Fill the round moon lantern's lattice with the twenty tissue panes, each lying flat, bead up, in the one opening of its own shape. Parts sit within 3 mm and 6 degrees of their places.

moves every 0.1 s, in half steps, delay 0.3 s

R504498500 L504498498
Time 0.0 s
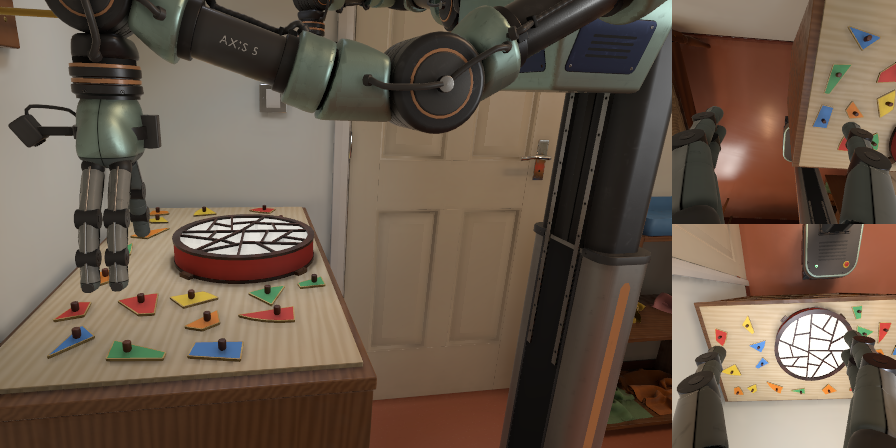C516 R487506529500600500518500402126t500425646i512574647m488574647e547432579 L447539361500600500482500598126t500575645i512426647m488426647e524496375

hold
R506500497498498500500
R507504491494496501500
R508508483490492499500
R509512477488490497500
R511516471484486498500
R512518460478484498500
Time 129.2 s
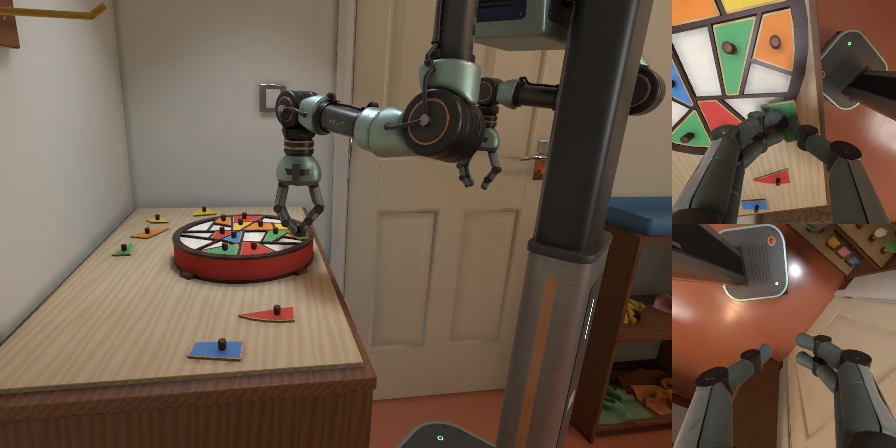C516 R599554546500600500428500569026t500478646i512521646m488521646e657493492 L482566477500600500598500522003t500511645i512490647m488493645e540511421

L487498530500420500500
L490498521500440502500
L495500511500466502500
hold
L500498500
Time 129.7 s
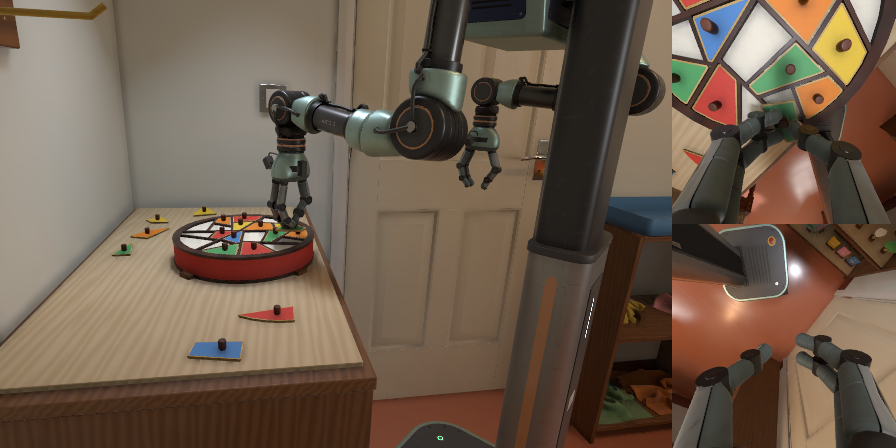C516 R599554546500600500428500569026t500478646i512521646m488521646e657493492 L479566485500600500561500579003t500511645i512490647m488493645e538512431

L502498500500500500500
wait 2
L500508498500498500500
L500520496
L502528496
L502528498
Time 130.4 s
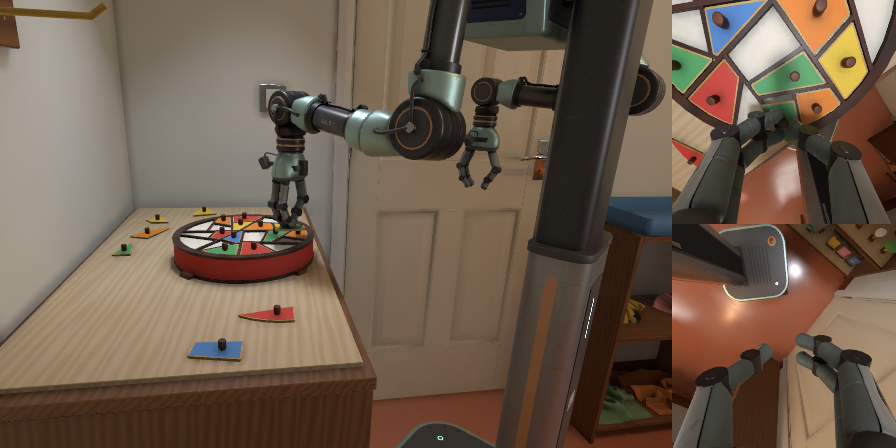C516 R599554546500600500428500569026t500478646i512521646m488521646e657493492 L478567485500600500558501582003t500511645i512490647m488493645e538512432

L502522500502498500500
L500514500
L502506500500500500500
hold
L500498500
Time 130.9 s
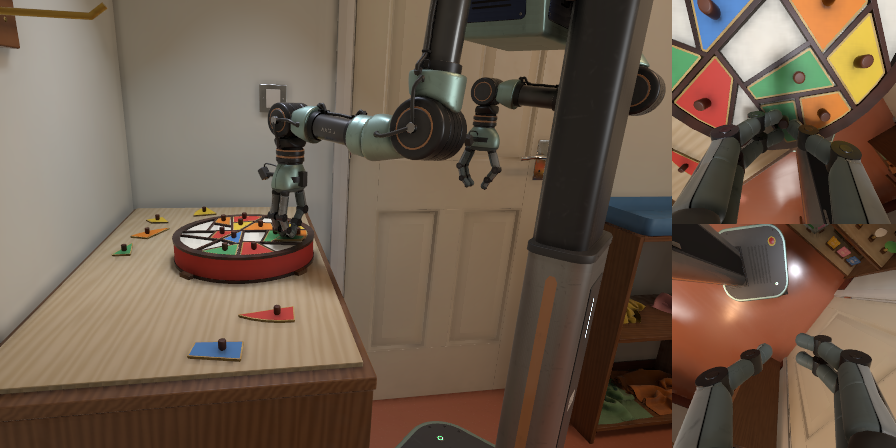C516 R599554546500600500428500569026t500478646i512521646m488521646e657493492 L478573484500600500557500582003t500511645i512490647m488493645e538512432

hold
Li500505498
Lt500499500i500502500
L502496500t500501500i500499500m500499500
Lt500502500i500498500m500497500
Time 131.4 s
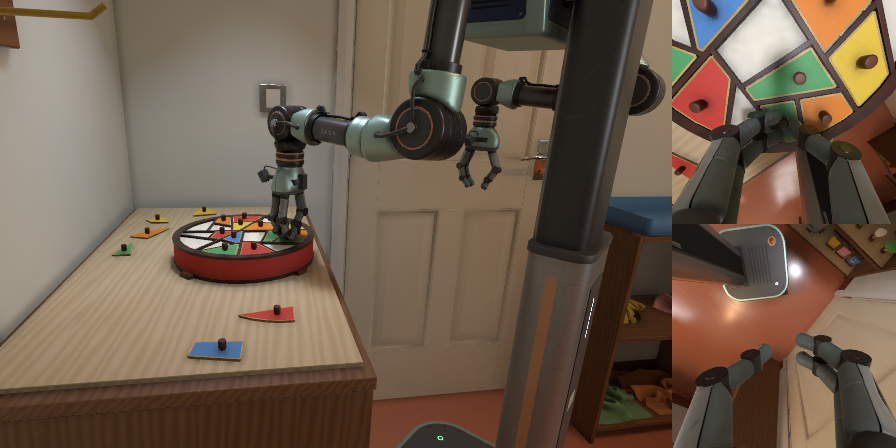C516 R599554546500600500428500569026t500478646i512521646m488521646e657493492 L478573484500600500557500582003t500511645i512490647m488493645e538512432

L502494500t500503499i500497499m500496500
L502486498t500504500i500496500m500495501
L501474494500498500500t500507500i500492500m500490501
L502462478500492500500t500506501m500491501
L501456456500486500500m500493501
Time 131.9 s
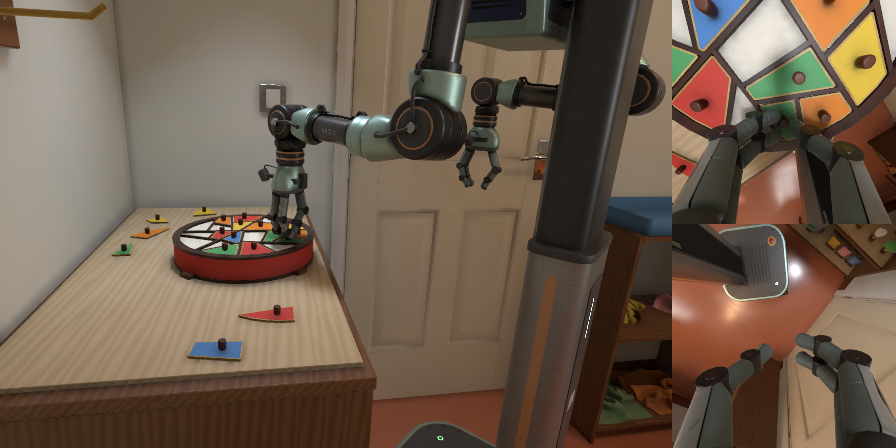C516 R599554546500600500428500569026t500478646i512521646m488521646e657493492 L478572484500600500557500582009t500515645i512486647m488490645e538512432

L503468421500476500500t500502501m500496501
L504484395500468500500t500502500
L505496379500462498500t500501500
L506500375500460498500m500499500
L505506379500460500500
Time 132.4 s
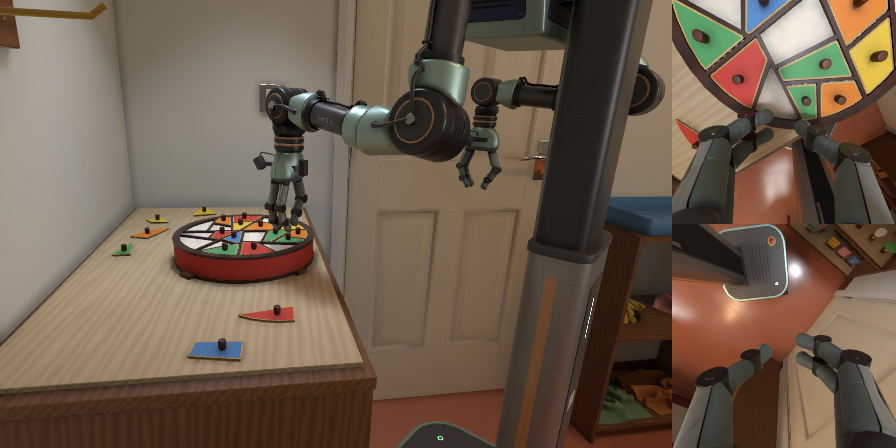C516 R599554546500600500428500569026t500478646i512521646m488521646e657494492 L479564470499600500544501590024t500521646i512480647m488480647e534508413

L506516377500460500500
L505538385502462500500
L504556389500464500500
L502556409500470500500
L502546431500478500500
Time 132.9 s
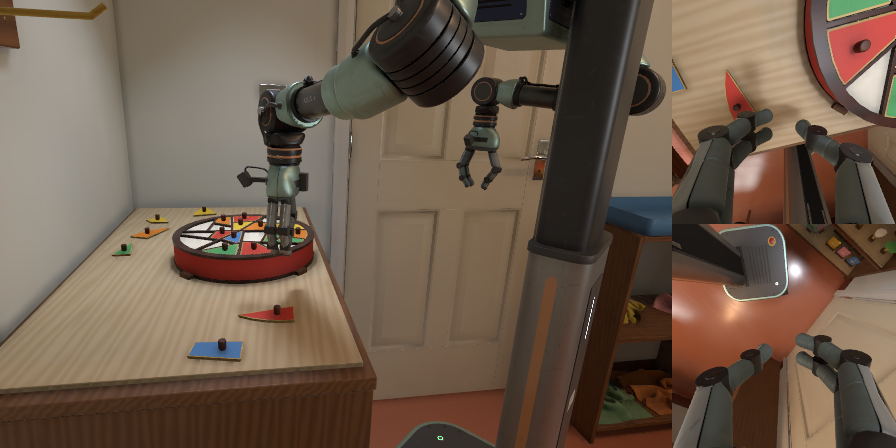C516 R599554546500600500428500569026t500478646i512521646m488521646e657493492 L480570436500600500507500600025t500522646i512480647m488480647e522481378

L502528464500488500500
L501510488
L502500500
hold
hold
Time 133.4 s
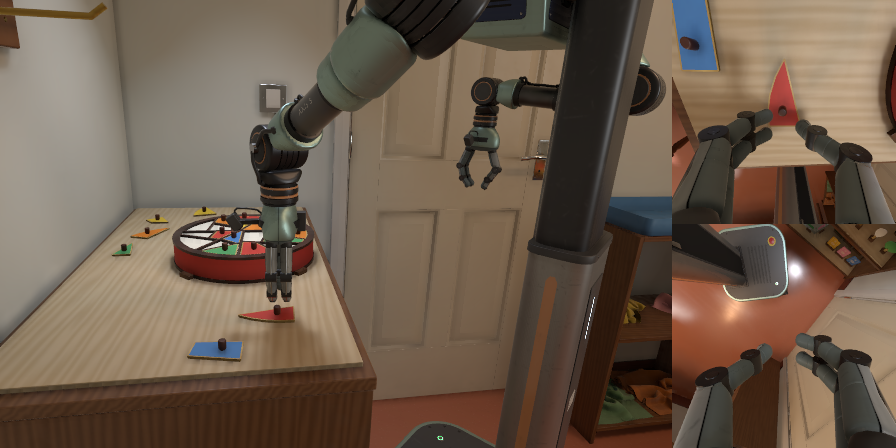C516 R599554546500600500428500569026t500478646i512521646m488521646e657493492 L480579423501600501493499600025t500522646i512480647m488480647e522475374

hold
L500512502t500495500i500506500m500505500
L500524502
L500532502t500495500i500506500m500505500
L500532500t500495500i500506500m500505500
L500522502t500495500i500505500m500505500
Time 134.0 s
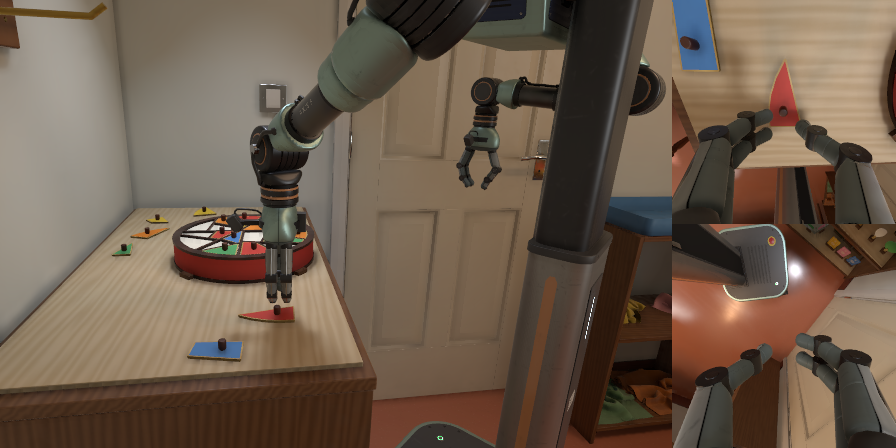C516 R599554546500600500428500569026t500478646i512521646m488521646e657493492 L480580423501600500493500600020t500519646i512482647m488481647e524478376

L500510500t500495500m500505500
L500502502t500497499i500503499m500502499
Lt500495498i500505498m500504499
Lt500494497i500506497m500503498
Li500507498m500504499
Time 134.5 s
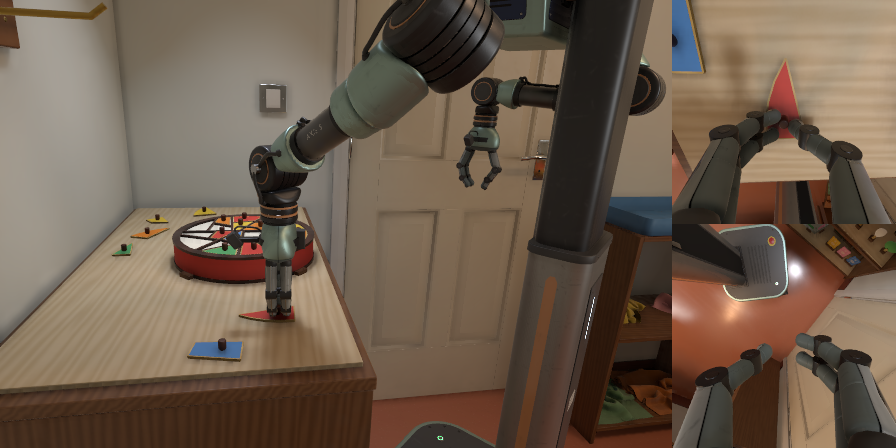C516 R599554546500600500428500569026t500478646i512521646m488521646e657493492 L480586423500600500493500600006t500512646i512489647m488489647e527483379

hold
hold
L500488500
L500474504500504500500i500507497
L498448518500518500500
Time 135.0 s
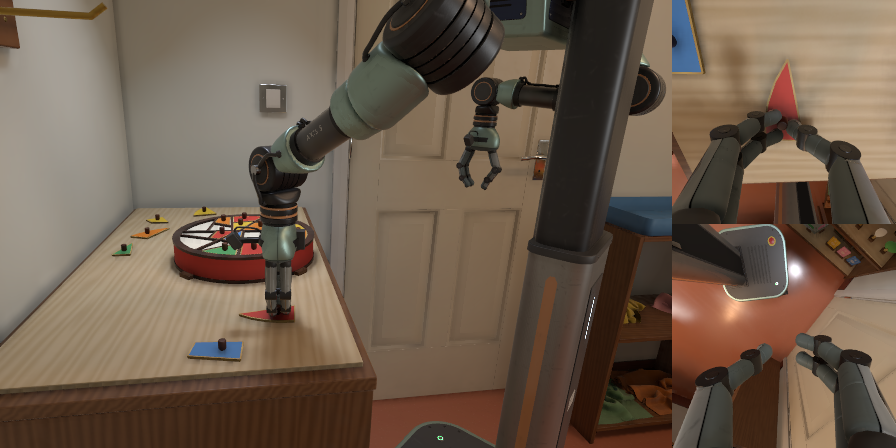C516 R599554546500600500428500569026t500478646i512521646m488521646e657493492 L480586424500600500493500600002t500511645i512489647m488493645e528483379

L496430537500534500500
L491422561500560500500t500496499
L487430582500580500500i500504499
L484450594500594500500t500496499
L483472599500598500500
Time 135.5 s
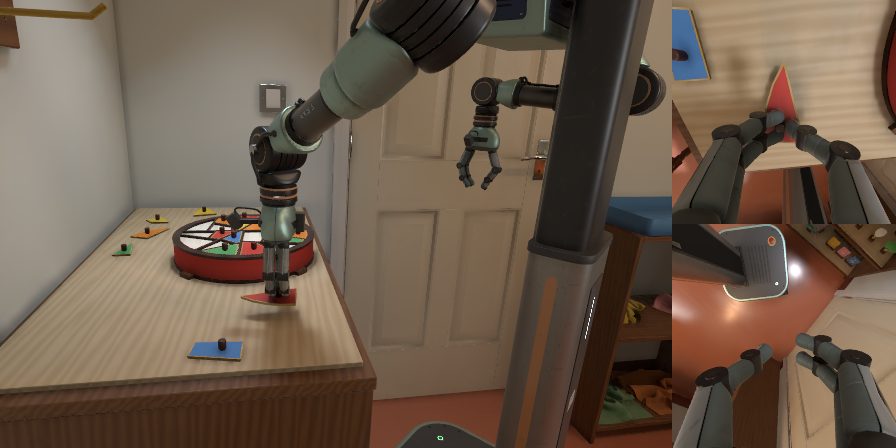C516 R599554546500600500428500569026t500478646i512521646m488521646e657493492 L479575428500600500510500599000t500509644i512492646m488493645e521476375

L483488602500600500500
L485496600500600500500t500498499i500503499
L485498598500602500500i500502499m500499500
L485498598500600502500t500499500
L483500601500602502500t500499500i500501499
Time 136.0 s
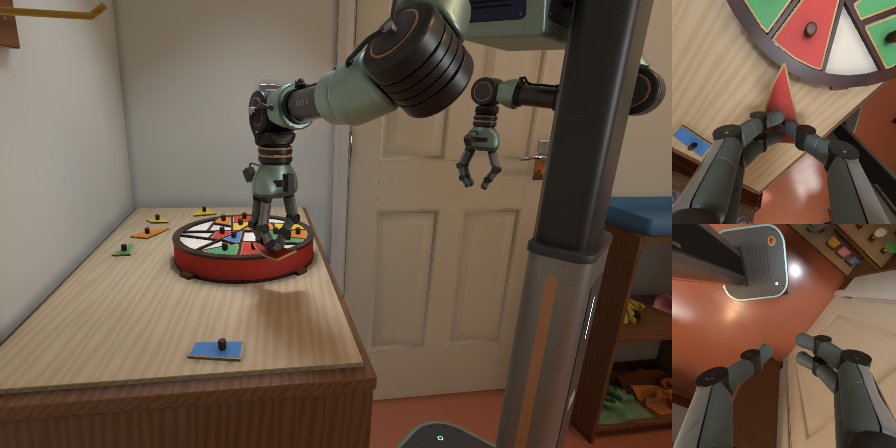C516 R599554546500600500428500569026t500478646i512521646m488521646e657493492 L474566452500600500581500559000t500509644i512492646m488492645e526498396

L485500596500600500500
L485498596500602500500i500502500
L485498596500600500500
L483498599500600502500
L483498599500602502500i500502499
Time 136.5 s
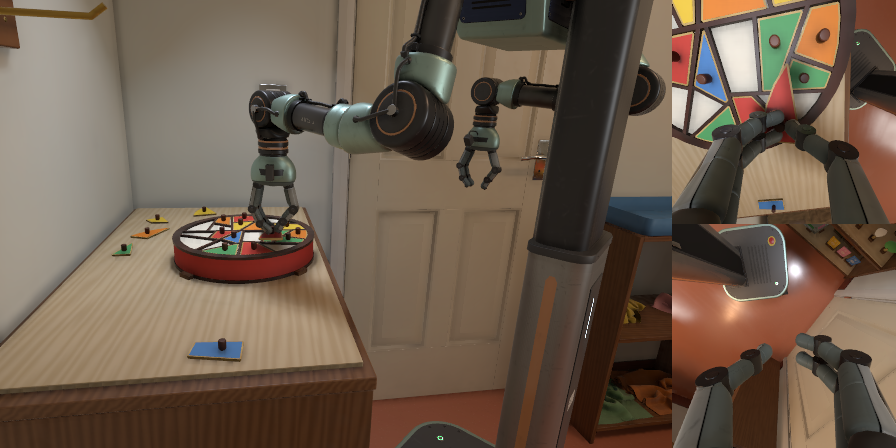C516 R599554546500600500428500569026t500478646i512521646m488521646e657493491 L470566478500600500597500475001t500509645i512492646m488491646e529510427

L483498599500602500500t500499500
L484498594500600500500i500501499
L484498594500598500500t500499500m500500501
L486498588502594500500t500500499
L490498570502576500500t500501500i500501500
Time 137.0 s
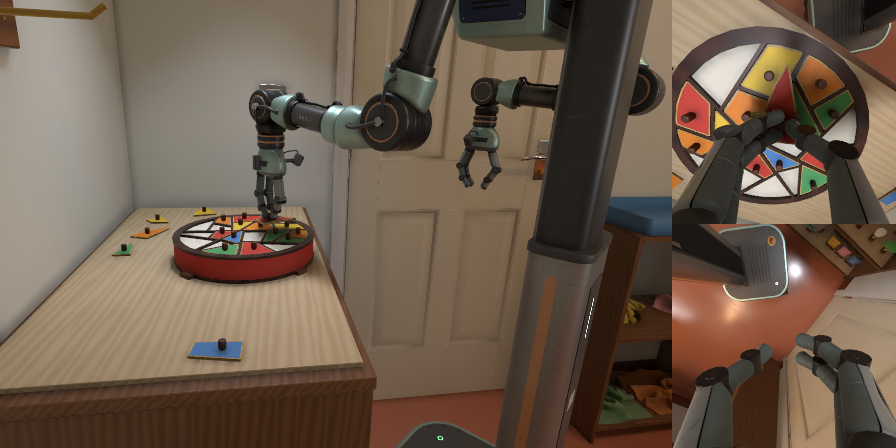C516 R599554546500600500428500569026t500478646i512521646m488521646e657493491 L466566503501600500542499409001t500509645i512492647m488491646e525509454

L491498549500554502500
L497498527500530502500
hold
L502498500502502500500t500499500
hold
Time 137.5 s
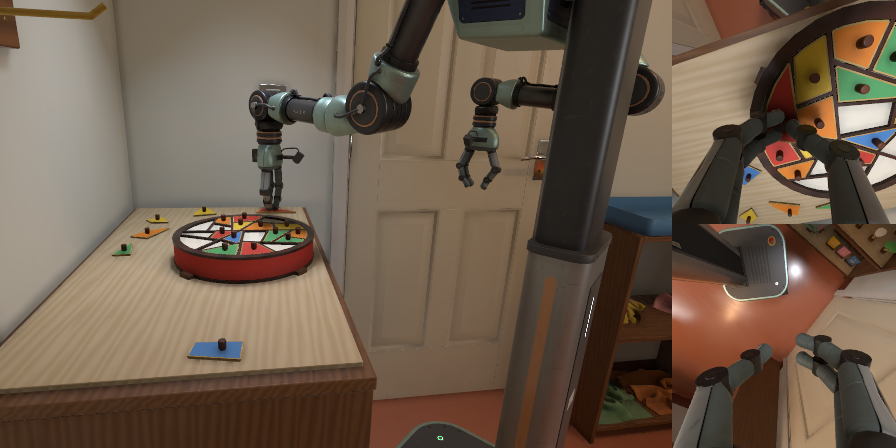C516 R599554546500600500428500569026t500478646i512521646m488521646e657493491 L463566522500600499476499403002t500510645i512492647m488490647e521504468

hold
hold
hold
hold
L502498496
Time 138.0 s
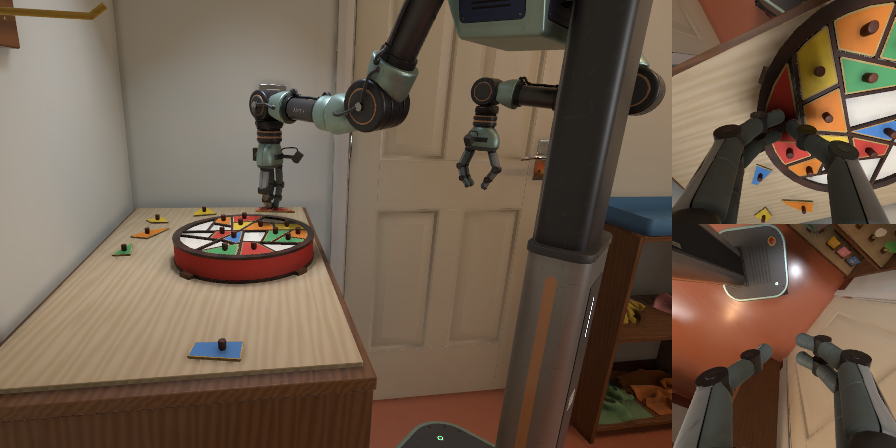C516 R599554546500600500428500569026t500478646i512521646m488521646e657493492 L463566522500600500474500403002t500510645i512492647m488490647e521504468

L503498494
hold
hold
hold
L504508496500502500500
L507518493500504500500
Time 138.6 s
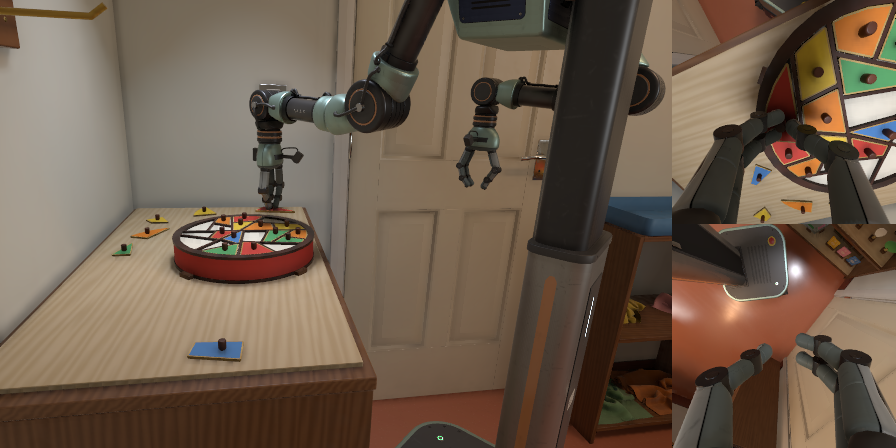C516 R599554546500600500428500569026t500478646i512521646m488521646e657493492 L463566522500600500474500403002t500510645i512492647m488490647e521504468

L509526493500504500500
L506526495
L504522498
L502514498
hold
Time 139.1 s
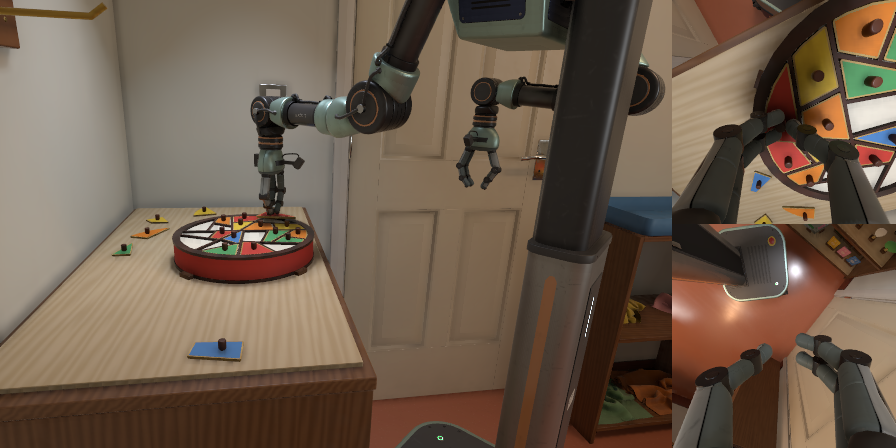C516 R599554546500600500428500569026t500478646i512521646m488521646e657493492 L464571521500600500472500404002t500510645i512492647m488490647e522504467

L502504498
hold
hold
L502496498
L502490500
L500490502
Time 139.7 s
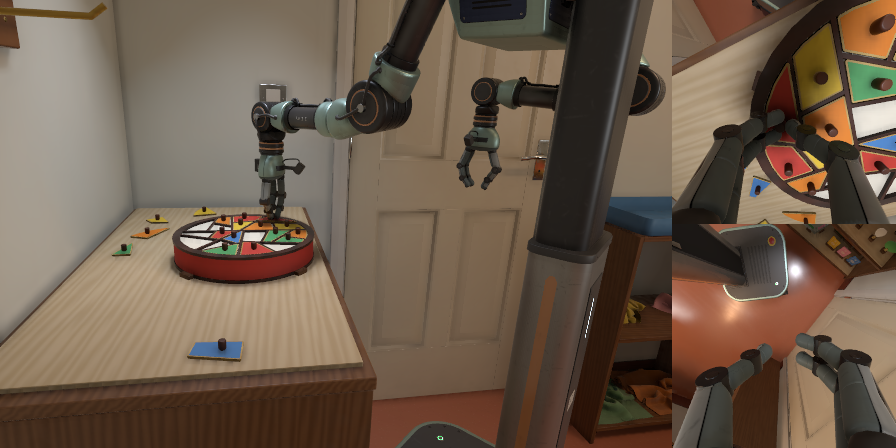C516 R599554546500600500428500569026t500478646i512521646m488521646e657493492 L464573521500600500472500404001t500510645i512492647m488490647e521504467

L500496502
L500504502
L502508500
L502506500
hold
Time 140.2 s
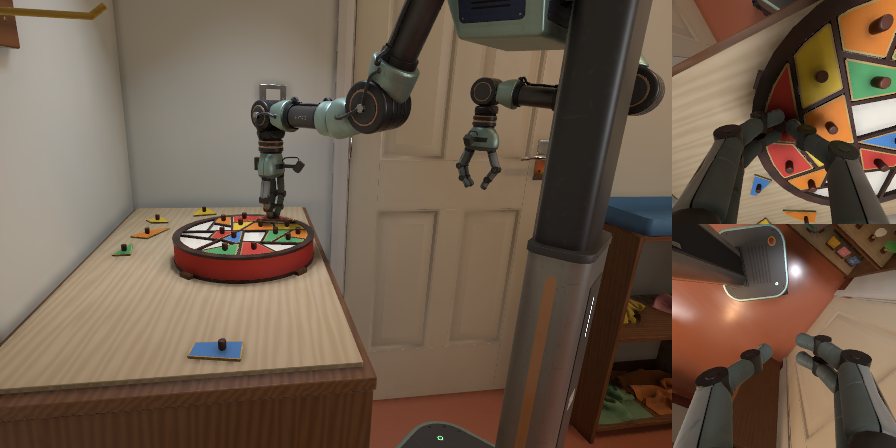C516 R599554546500600500428500569026t500478646i512521646m488521646e657493492 L464572521500600500472500404002t500510645i512492647m488490647e521504467

hold
hold
Lm500500499
L502496498t500501500m500501500
L502494498t500502500i500498500m500498500
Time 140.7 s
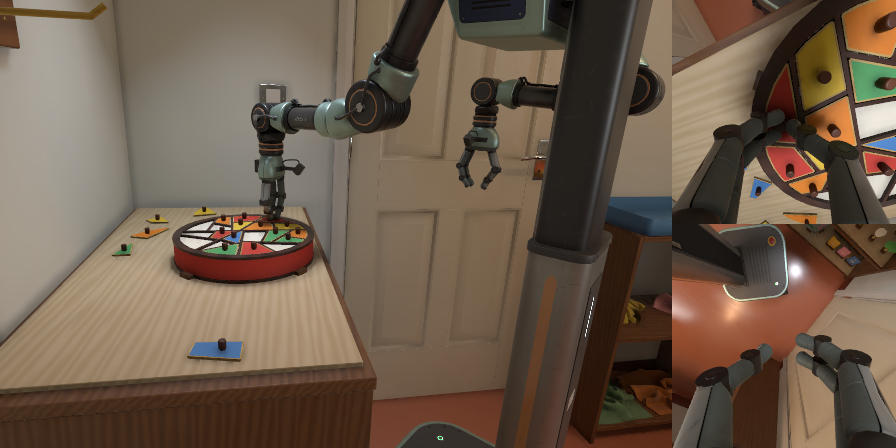C516 R599554546500600500428500569026t500478646i512521646m488521646e657493492 L464573521500600500472500404002t500510646i512492647m488490647e521504467

L502492498t500503500i500497500m500497500
L502486498t500504500i500495500m500495500
L501476494t500507500i500491500m500492500
L501464476t500508500i500490500m500492500
L501458452500502500500i500492500
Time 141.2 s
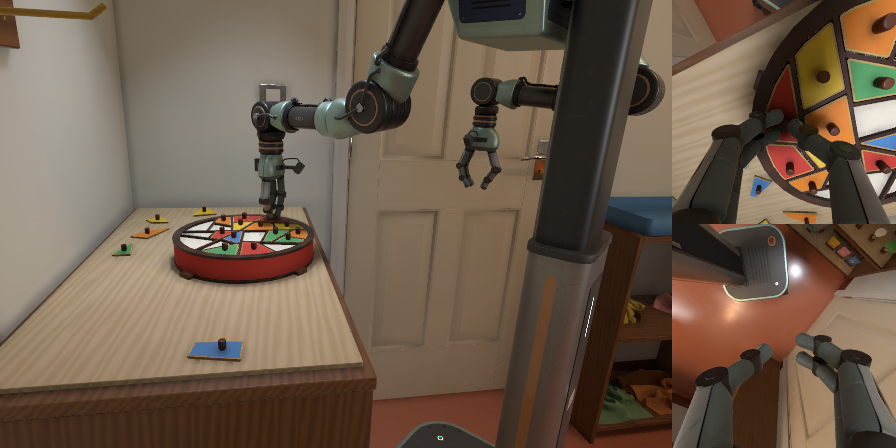C516 R599554546500600500428500569026t500478646i512521646m488521646e657493492 L464572521500600500472500404008t500513646i512490647m488488647e521504467

L499468420
L498484396500502500500
L499494379
L498498377500504500500
L500500371
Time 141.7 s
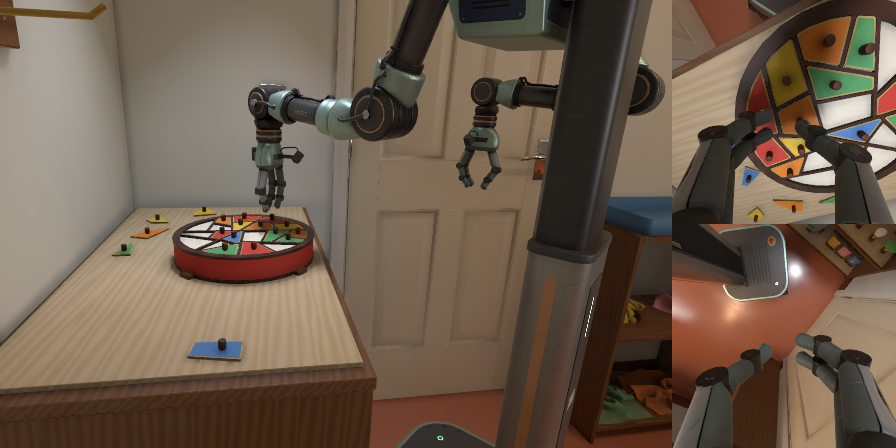C516 R599554546500600500428500569026t500478646i512521646m488521646e657493492 L463564507500600500471500404024t500521646i512480647m488480647e524509454

L500498373
L500498375500502500500
L498498375
L498500375500504498500
L498498375
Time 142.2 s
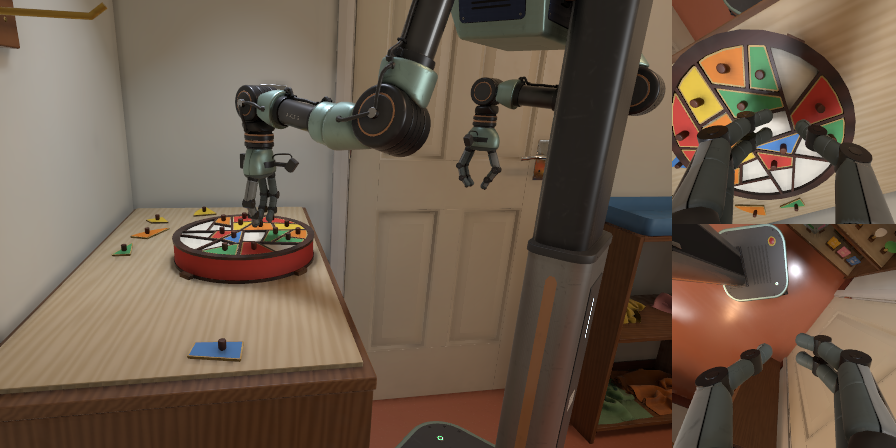C516 R599554546500600500428500569026t500478646i512521646m488521646e657494492 L463564475500600500469500405024t500521646i512480647m488480647e522508421

L500498375500502500500
L500498375500502500500
L501498379500504500500
L499498381
L499506379498502500500
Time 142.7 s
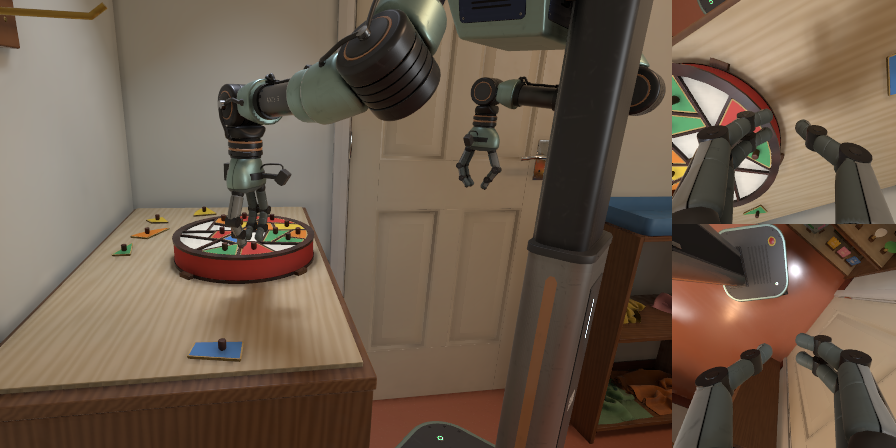C516 R599554546500600500428500569026t500478646i512521646m488521646e657494492 L462564442500600500466500406024t500521646i512480647m488480647e514485386

L498516377498502500500
L497534382500504500500
L495552386
L499556403
L504548429
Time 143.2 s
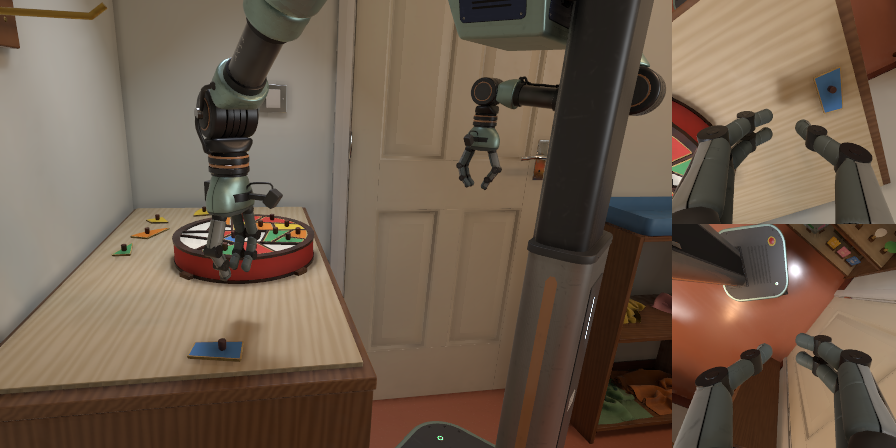C516 R599554546500600500428500569026t500478646i512521646m488521646e657493492 L461568411500600500464500407024t500521646i512480647m488480647e500452374

L504528461
L502512486
hold
L500498502
hold
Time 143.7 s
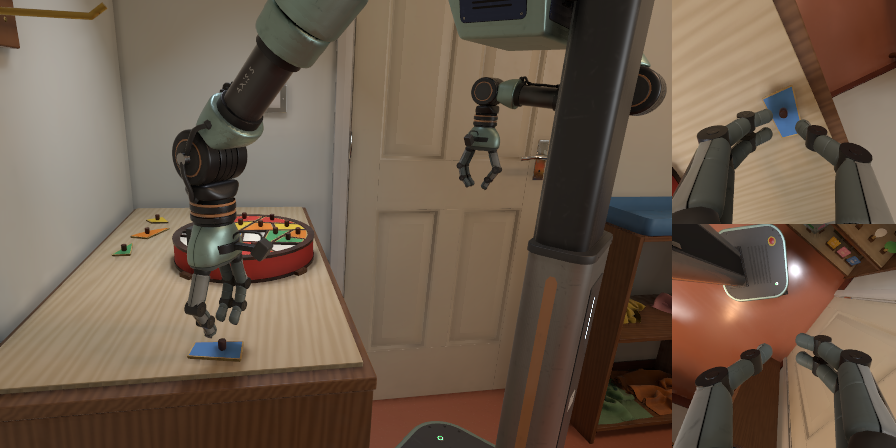C516 R599554546500600500428500569026t500478646i512521646m488521646e657493492 L461578395500600500464500407024t500521646i512480647m488480647e509461372

hold
hold
hold
hold
L500498504
